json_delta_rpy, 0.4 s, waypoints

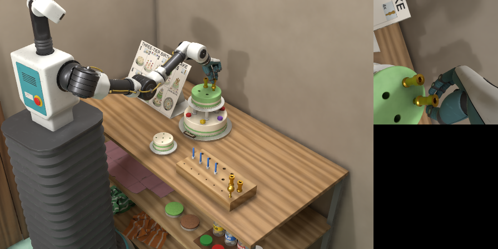R 718 -289 277, 12 -33 -94, 94 34 0, 18, tips 15 29 125, 24 62 126, 7 63 126, -10 41 61, -22 41 54. Base. Camera -1005 -1460 1443, 65 50 -57, 61 -79 0

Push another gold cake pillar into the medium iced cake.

{"arm": {"position": {"x": -0.2, "y": -0.4, "z": -16.4}, "rotation": {"roll": 0.0, "pitch": -0.1, "yaw": 0.0}, "grip": 0.03, "thumb": {"thumb_x": -0.1, "thumb_y": 5.2, "thumb_z": -1.2}, "index": {"index_x": -0.4, "index_y": -2.3, "index_z": -0.6}, "middle": {"middle_x": -0.1, "middle_y": -2.5, "middle_z": -0.8}, "ring": {"ring_x": 0.0, "ring_y": 0.0, "ring_z": 0.1}, "little": {"little_x": 0.2, "little_y": 0.0, "little_z": 0.0}}, "base": {"forward": -0.1, "left": -0.1, "turn_left": 0.0}}
